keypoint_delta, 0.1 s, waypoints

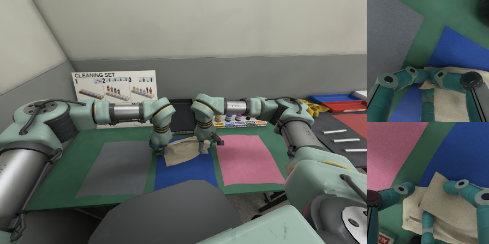R 106 489 354, 14 99 1, -99 14 -6, 47, tips 0 -29 147, 29 16 147, -28 16 147. L -108 493 333, -14 99 1, 44 6 90, 0, tips 0 8 143, 5 -4 142, -8 -5 142. Base. Head -17 43. Camera 507, 0 68 73, 100 0 0

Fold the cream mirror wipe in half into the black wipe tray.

R497501500486503499516499500t500505500i492496500m507496500 L500500501507501512495500488t500482488i479513482m522513482 B500501500 E500500
